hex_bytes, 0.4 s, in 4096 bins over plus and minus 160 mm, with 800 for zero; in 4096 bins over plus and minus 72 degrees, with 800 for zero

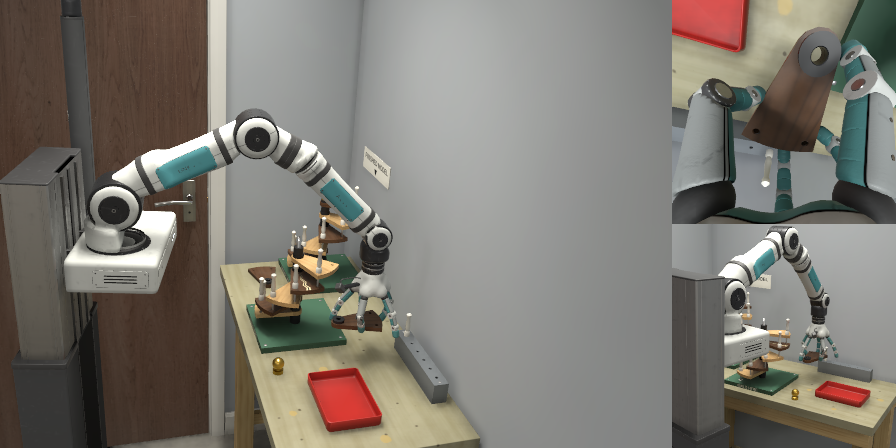R 147 916 1563, -1 100 -1, 38 1 92, 76, tips 0 -45 146, 89 -29 145, 29 39 146, -26 36 146, -89 -29 145. Base. Camera 1017, 3 38 92, 100 -7 0

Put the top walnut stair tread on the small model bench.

800805BEA8087FC7B79C68008008008008008007F680D800811804802800800800800800800
